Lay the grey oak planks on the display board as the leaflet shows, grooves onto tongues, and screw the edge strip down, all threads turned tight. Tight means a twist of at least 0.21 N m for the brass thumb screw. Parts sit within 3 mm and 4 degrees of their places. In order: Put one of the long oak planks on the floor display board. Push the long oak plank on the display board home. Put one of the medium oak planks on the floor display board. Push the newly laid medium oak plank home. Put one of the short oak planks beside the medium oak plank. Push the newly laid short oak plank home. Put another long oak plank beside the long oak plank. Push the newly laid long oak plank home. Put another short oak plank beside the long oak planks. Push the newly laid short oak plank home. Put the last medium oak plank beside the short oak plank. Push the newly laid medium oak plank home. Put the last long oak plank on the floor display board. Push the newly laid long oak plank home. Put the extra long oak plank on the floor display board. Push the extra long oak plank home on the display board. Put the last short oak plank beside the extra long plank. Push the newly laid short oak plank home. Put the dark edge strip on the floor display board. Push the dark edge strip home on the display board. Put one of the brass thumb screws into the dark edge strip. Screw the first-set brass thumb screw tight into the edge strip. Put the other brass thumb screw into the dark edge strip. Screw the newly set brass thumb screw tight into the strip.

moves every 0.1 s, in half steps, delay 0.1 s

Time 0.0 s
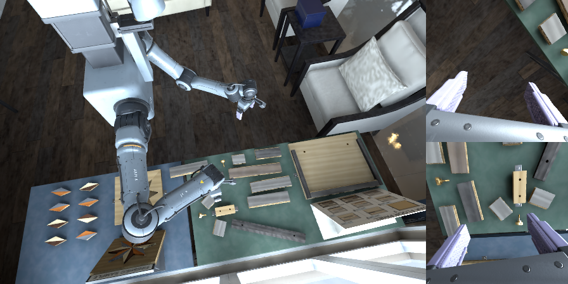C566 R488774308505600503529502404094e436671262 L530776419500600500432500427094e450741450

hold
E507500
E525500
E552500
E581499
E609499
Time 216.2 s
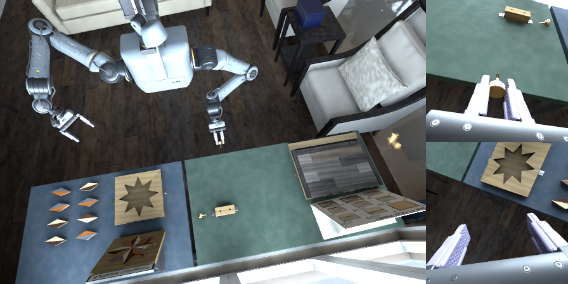C566 R324751376551582473431521431094e287680473 L494813387518558420402500478026e539775494

hold
hold
B501500499
B510500495
B525501489
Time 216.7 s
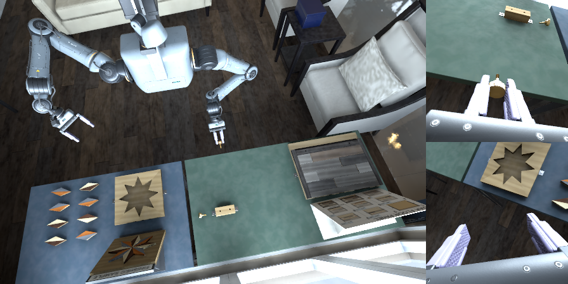C566 R323751376551582473430521431094e288680472 L494813386517558420402500479026e539775492

B539501482
B547501478
B548502478
B541502482
B527501488
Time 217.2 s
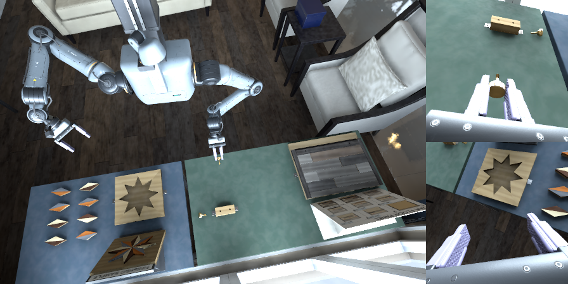C566 R321751358549582469426520436094e293680459 L493813355511557419401500486026e545775459

L500502507 B511500494
B510501494
B523503489
B538505482
B547506478
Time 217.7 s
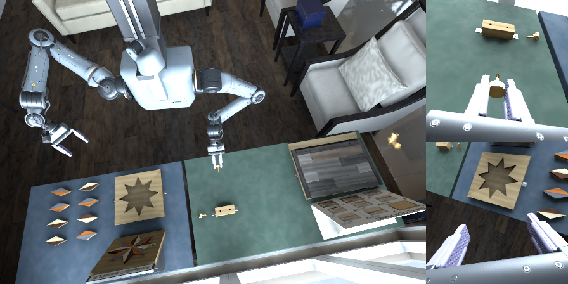C566 R320751352547582467423521440094e296680452 L491813342508557419400500490026e548775442

B547506478
B539504482
B525503488
B511502495
B511502495
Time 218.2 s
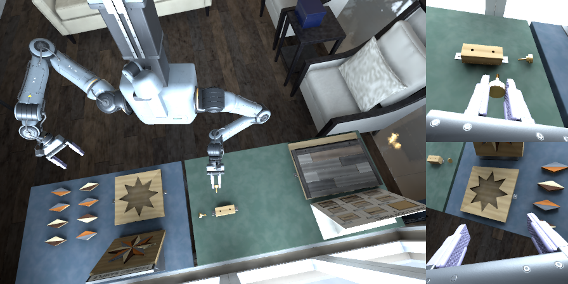C566 R318751339545582464420520444094e300680442 L489813319503557418400500496026e551775417

B525505488
B540508481
B547510479
B546509480
B538507483
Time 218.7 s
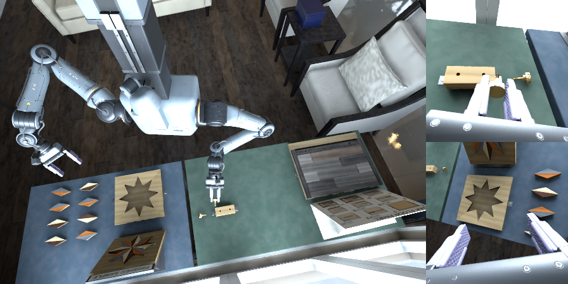C566 R318751326543582462416521450094e306680429 L486813295498557418400500503026e555775388

B523505489
hold
hold
hold
hold
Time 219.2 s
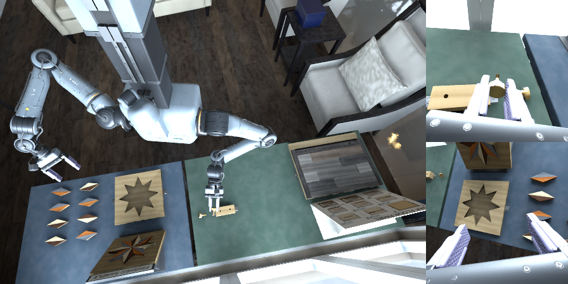C566 R317751323542582461415521451094e308680426 L485813289496558418400500505026e556775380

hold
hold
hold
hold
hold
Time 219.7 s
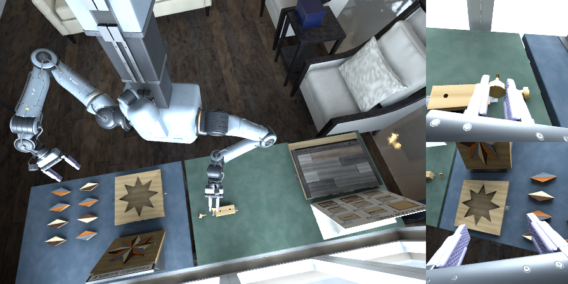C566 R317751323542582461415521451094e308680426 L485813288496557418400500505026e556775380

L519500510503502510500
L538500523507504520500
L549498529511506522500
L544500530512506524500
L541502533512506524500
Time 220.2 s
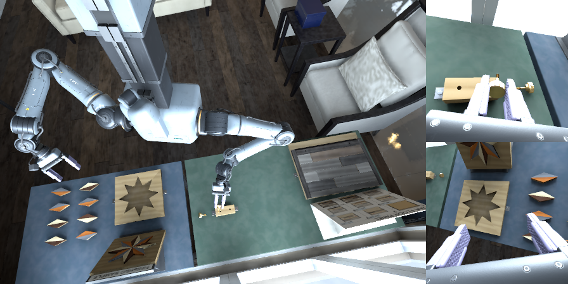C566 R317751322542582461415521451094e308680426 L494813294484561423402483507026e574740367

L547502536515506524500
L555500537518504524500
L562500539522504526500
L566500544525504526500
L569500547526504525500
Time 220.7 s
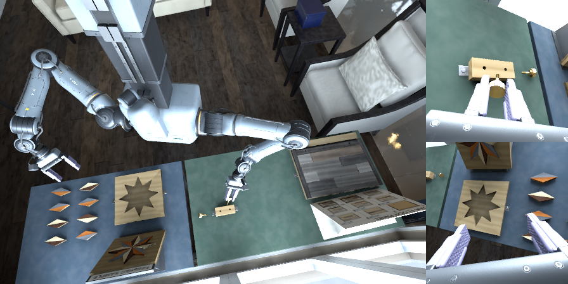C566 R317751322542582461415521451094e308680426 L510813305464568436409459506026e570700345

L571500547527502522500
L573500548530502519500
L574500550531502518500
L577500550533500517500e482472491
L578500552533500514500e489480496
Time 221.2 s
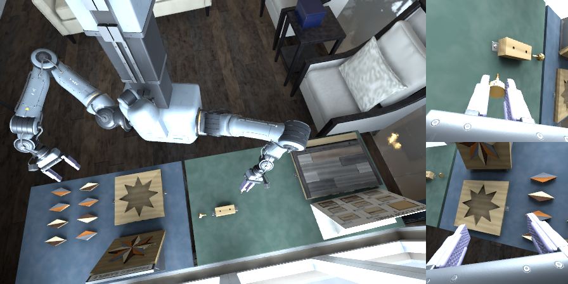C566 R317751322542582461415521451094e308681426 L531813319450575457419442493026e562686339

L581500555533500508500
L585502556536500506500
L588502557537498503500
L591500557534498500500
L591498557533496496500
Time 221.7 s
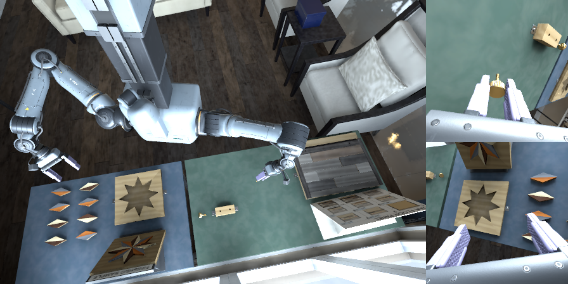C566 R317751322542582461415521451094e308680426 L555813335446583483422444472026e560685337

L592500558533496493500
L593500557532496491500
L593500557529494488500
L593500557527492485500e511516507
L595500556524492482500e512516511
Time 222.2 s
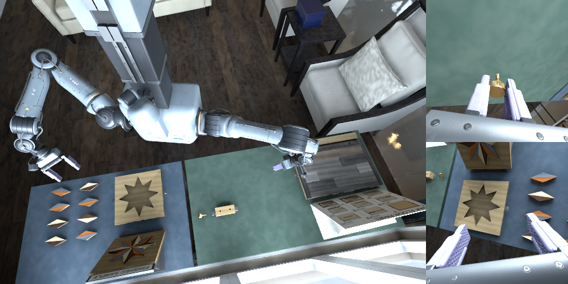C566 R317751322542582461415521451094e308680426 L581813351454589506420462453026e562689337

L595500556521492482500
L595498556517492480500
L595498556516492479500
L595500553513492478500
L595500550507490478500
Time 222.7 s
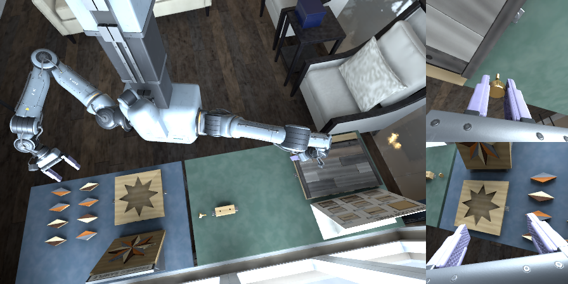C566 R317751322542582461415521451094e308681426 L607812367470594518420486442026e567696341

L594498551507490478500
L582498543504492480500
L563500533501492486500
L534502518501496492500
L511500507
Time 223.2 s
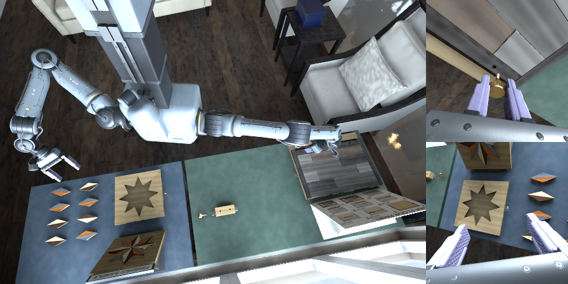C566 R317751323542582461415521451094e308681426 L626812378483596520424500436026e571702349

hold
hold
L500500500
hold
hold
L500500500
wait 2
L500508503
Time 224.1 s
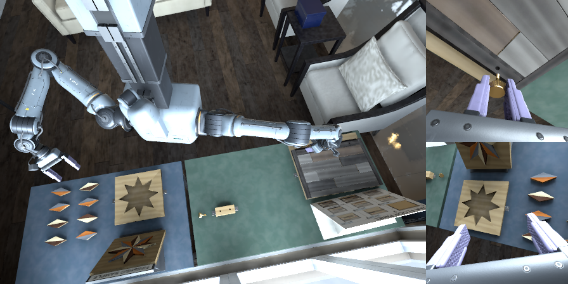C566 R317751323542582461415521451094e308681426 L627812378483597520423500436026e571702349

L498518504
L498520504
L500516503499500498500
L501512502
L500508500
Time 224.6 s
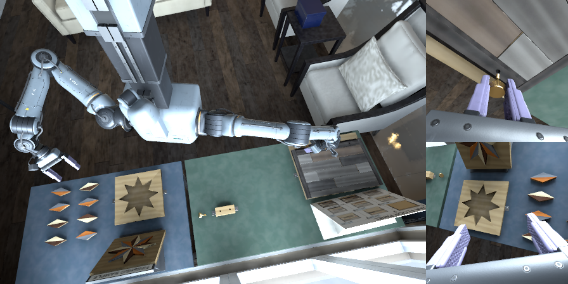C566 R317751322542582461415521451094e308681426 L626817378484597520423500436026e572705350

L502510499
L502512499
L500508500
hold
hold
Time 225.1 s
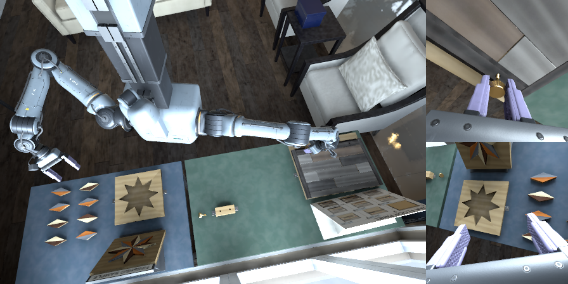C566 R317751323542582461415521451094e308681426 L626819378484597520423500436026e572706351

L500508500
L500514500
L498516501
L500514500
L502510499
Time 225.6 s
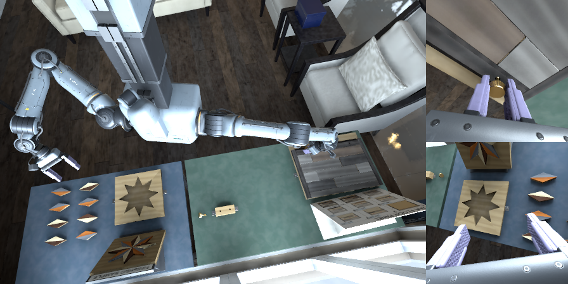C566 R317751323542582461415521451094e308681426 L626822378484597520423500436026e573708351

L502506499
hold
hold
L501502502500500500511
hold
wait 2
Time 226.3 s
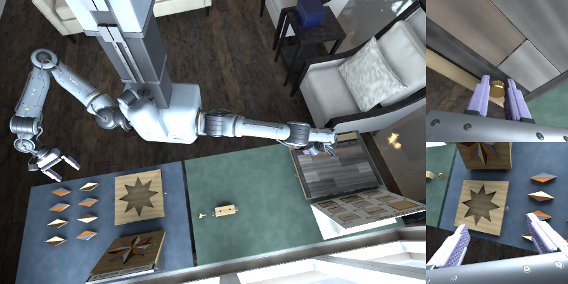C566 R317751322542582461415521451094e308681426 L626823378484597520423500436030e573709352

L500500500
hold
L500500500493500495500
L498500501483500486500
L498498501476500481500
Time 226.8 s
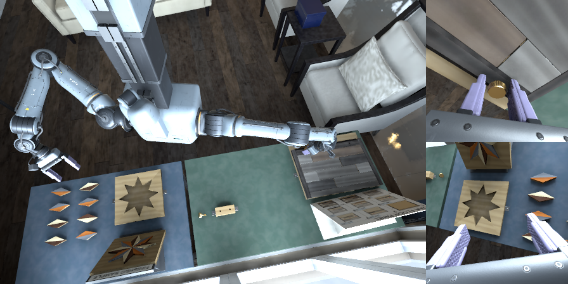C566 R317751322542582461415521451094e308681426 L626823379489598514423500436037e573707352

L498498501475500480500
L500498500480500483500
hold
hold
L500500500
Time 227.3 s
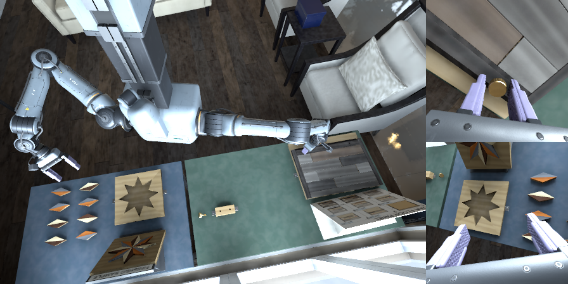C566 R317751322542582461415521451094e308681426 L626823379500600500423500436037e573704352

hold
L498500501500474500500
L500500500500432500500
L500500500500404500500
L500500500500396500500e501494507
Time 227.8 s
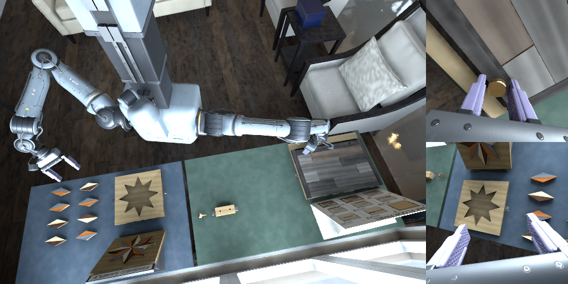C566 R317751322542582461415521451094e308681426 L626823379500600500459500409037e573703354

L500500500500394500500e500500500
L501500502500394500500e499502496
L500500500500394500500
L500500500500394500500e500496503
L500500500500396500500e499502496
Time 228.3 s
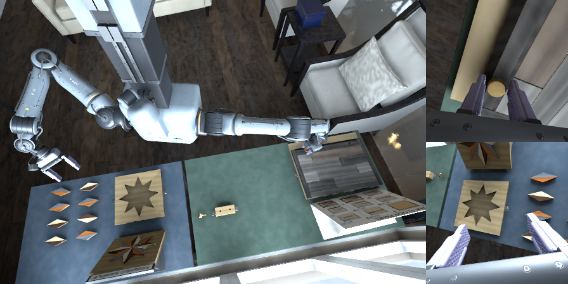C566 R317751323542582461415521451094e308680426 L626823379500600500556500417037e573703355

L500500500500396500500
L500500500500394500500e500500500
L500500500500394500500
L500500500501394502500e500500500
L500500500500394500500e500502497
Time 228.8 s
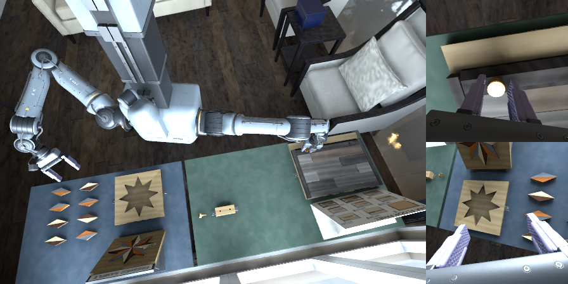C566 R317751323542582461415521451094e308680426 L626823379500600500600500505037e573703355

L500500500500420500500
L500500500500462500500
hold
hold
L500500500500502500463
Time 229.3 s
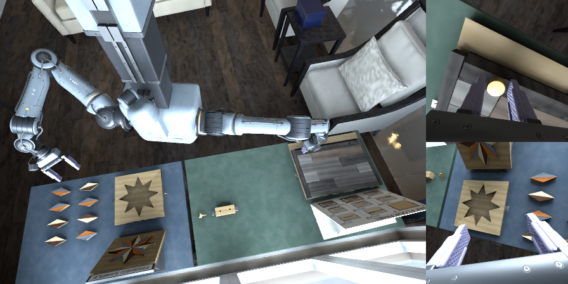C566 R317751322542582461415521451094e308680426 L626823379500600500591500541037e573702355

hold
hold
hold
hold
hold
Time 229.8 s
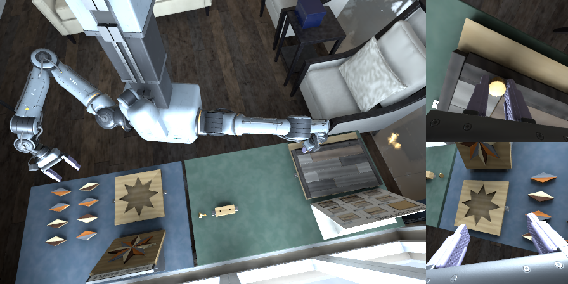C566 R317751322542582461415521451094e308680426 L626823379500600500592500540026e573702355

hold
hold
L503500500500524500500
L503500500500568500500
L503500500500596500500
L503500500500606500500
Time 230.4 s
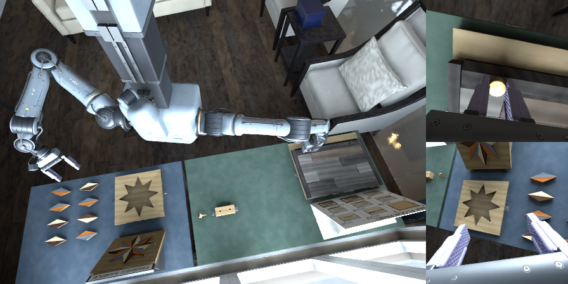C566 R317751322542582461415521451094e308680426 L626823379500600500600500498026e573704353

L503500500500608500500
L503500500500606500500
L503500500500606500500
L503500500500608500500
L503500500500608500500
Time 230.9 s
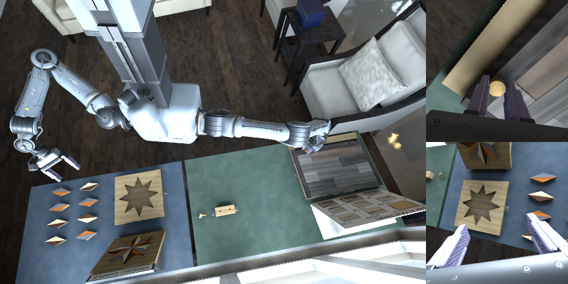C566 R317751322542582461415521451094e308680426 L626823379500600500550500413026e572708349

L503500500499608498500
L503500500499608498500
L503500500500608500500
L503500500500606500500
L503500500499606498500
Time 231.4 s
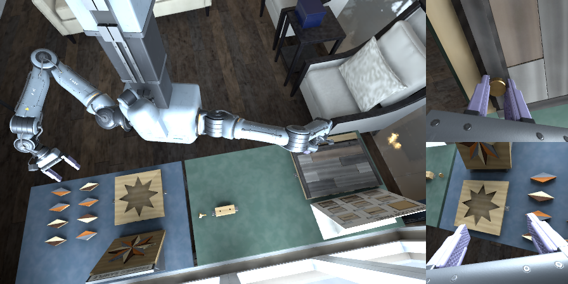C566 R317751322542582461415521451094e308680426 L626823379500600500452500412026e572712346

L503500500499608498500
L503500500500608500500
L503500500500606500500
L503500500500606500500
L503500500500608500500
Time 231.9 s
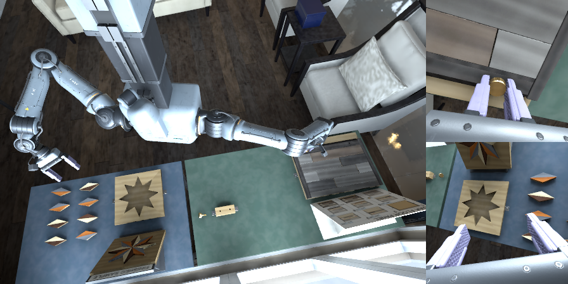C566 R317751322542582461415521451094e308680426 L626823379500600500400500495026e572716344

L503500500500608500500
L503500500500606500500
L503500500500606500500
L503500500500608500500
L503500500500608500500
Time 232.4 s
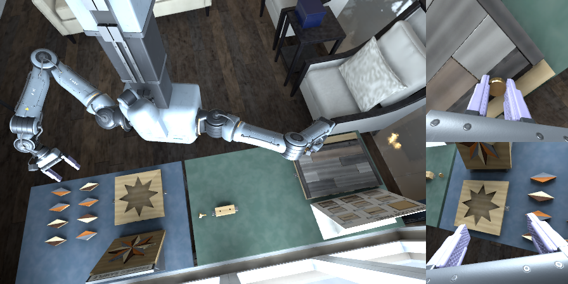C566 R317751322542582461415521451094e308680426 L626823379500600500444500583026e571721342

L503500500500608500500
L503500500500606500500
L501500502500582500500
L501500502502540499500
hold
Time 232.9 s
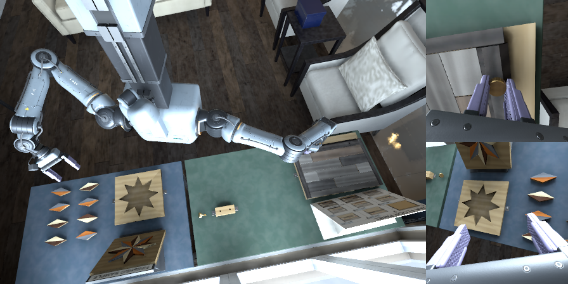C566 R317751322542582461415521451094e308680426 L626823379500600500519500598026e570725341

hold
L501500502500500500511
hold
hold
hold
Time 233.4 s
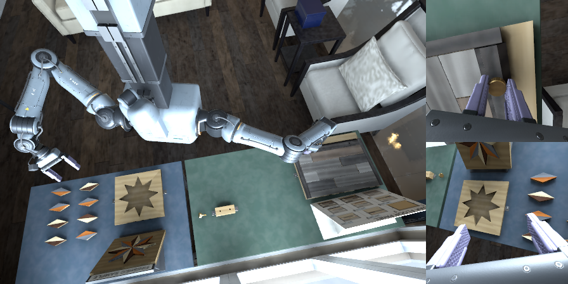C566 R317751322542582461415521451094e308680426 L626823379500600500519500598037e571725341

L502500499500492500500
L500500497500454500500
L500500500500414500500
L498500501500396500500
L500500500500394500500
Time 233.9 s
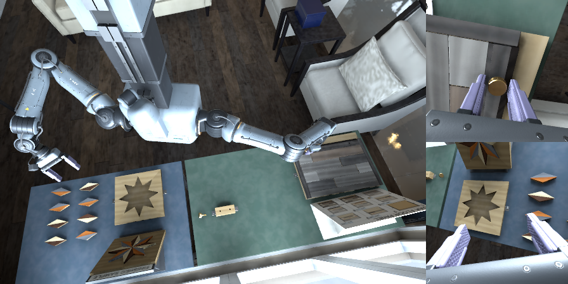C566 R317751323542582461415521451094e308680426 L626823379500600500465500594037e571722342

L499500498500392500500
L500500500500392500500
L500500500500394500500
L500500500500394500500
L500500500500394500500
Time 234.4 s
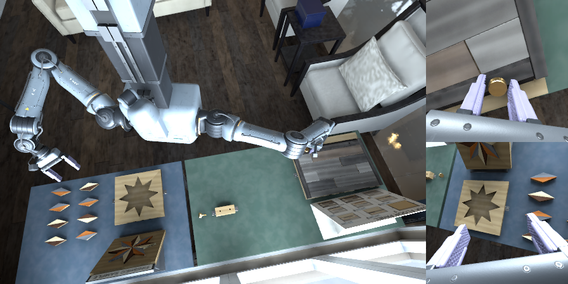C566 R317751323542582461415521451094e308680426 L626823379500600500402500518037e572717343

L500500500500392500500
L500500500500392500500
L500500500500394500500
L500500500500394500500
L500500500500394500500
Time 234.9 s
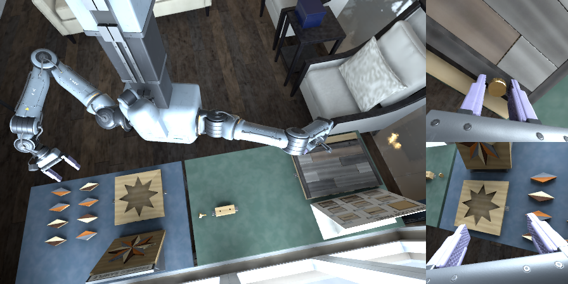C566 R317751322542582461415521451094e308680426 L626823379500600500435500424037e572713346

L500500500500394500500
L500500500500392500500
L500500500500392500500
L501500502501394502500
L500500500501394502500
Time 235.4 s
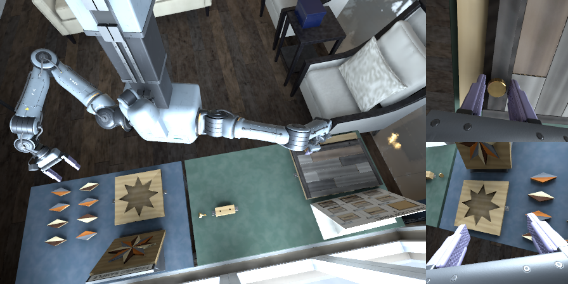C566 R317751322542582461415521451094e308680426 L626823379500600500532500405037e572709349

L500498500500394500500
L500498500502392499500
L500500500500392500500
L502500499500394500500
L500500500500402500500
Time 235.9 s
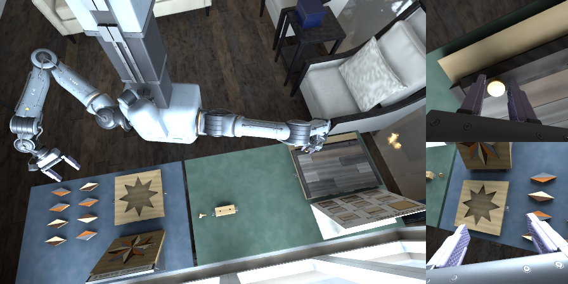C566 R317751322542582461415521451094e308680426 L626823379500600500598500479037e573705352

L500500500500440500500
L500500500500480500500
hold
L500500500500500500463
hold
hold
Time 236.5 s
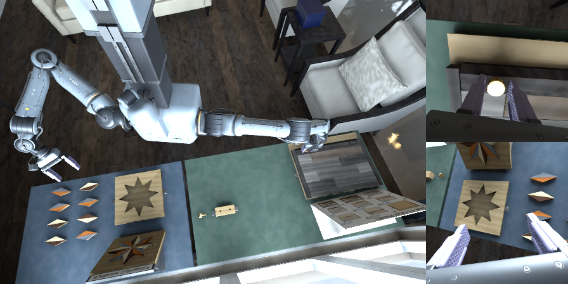C566 R317751322542582461415521451094e308680426 L626823379500600500600500506037e573704353

hold
hold
hold
L503500500500508500500
L503500500500546500500
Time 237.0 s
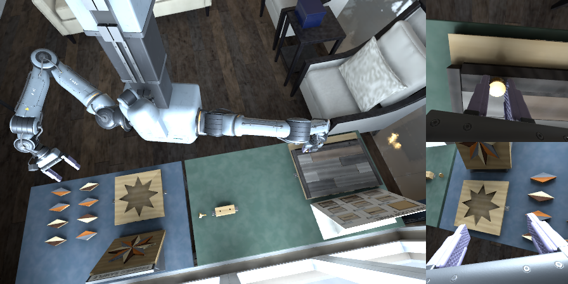C566 R317751322542582461415521451094e308680426 L626823379500600500600500504026e573704353

L503500500500586500500
L503500500500604500500
L503500500500606500500
L503500500500606500500
L503500500500608500500
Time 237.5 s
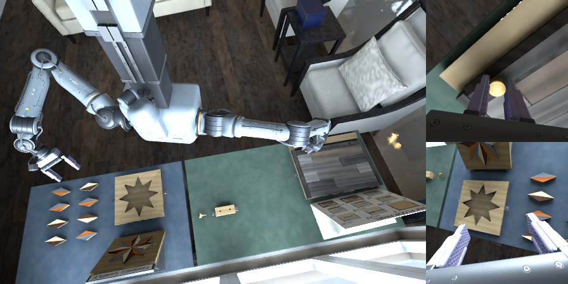C566 R317751322542582461415521451094e308680426 L626823379499600500563500422026e573708350

L503500500499608498500
L503500500499606498500
L503500500499606498500
L503500500499608498500
L503500500499608498500
